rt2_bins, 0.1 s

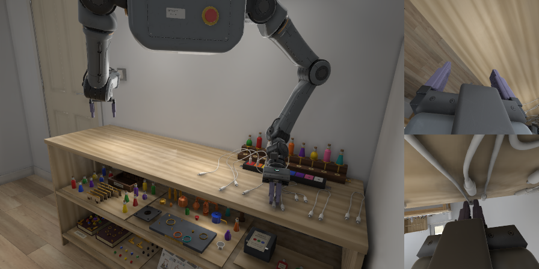R -115 -307 25, -70 37 -62, -47 -89 0, 10. L 544 348 206, 0 0 -100, 0 -100 0, 94. Base. Camera -800 120 479, 94 -22 -28, -21 -98 3

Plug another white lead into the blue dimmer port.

0 135 122 137 121 115 128 254 128 128 128 128 128 128 0 128 128 128
